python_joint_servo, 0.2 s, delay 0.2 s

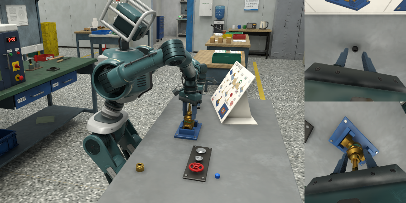R joints 118 9 -119 110 -68 60 31, 357 2 907, -1 0 -100, -83 56 1, 48. L joints 111 77 -125 120 -93 76 -138, 361 347 861, -1 0 -100, 0 -100 0, 42. Torso joints 348. Base. Camera 557 -1316 1434, -27 91 -32, 96 28 -1
right.servo_j([2.058, 0.159, -2.082, 1.911, -1.194, 1.045, 0.543])
right.gripper.move(0.048)
left.servo_j([1.941, 1.343, -2.174, 2.099, -1.615, 1.326, -2.402])
left.gripper.move(0.042)
torso.move(0.348)
base.move(0.000, 0.000, 0.000)

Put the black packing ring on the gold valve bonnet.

right.servo_j([2.080, 0.144, -2.108, 1.912, -1.173, 1.016, 0.691])
right.gripper.move(0.036)
left.servo_j([1.938, 1.342, -2.176, 2.098, -1.618, 1.321, -2.402])
torso.move(0.350)
